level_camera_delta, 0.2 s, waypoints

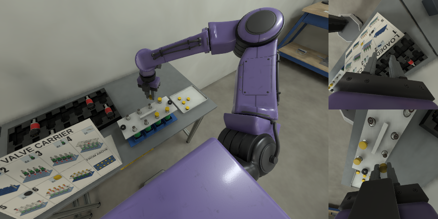R -70 468 402, 0 100 0, -95 0 31, 23. L -576 339 45, 0 100 0, -92 0 39, 36. Base. Head -33 56. Camera 668, 0 83 56, 100 0 0

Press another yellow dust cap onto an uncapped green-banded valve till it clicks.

R486505488499497501477 L501500500500500499500 B500500500 E502500
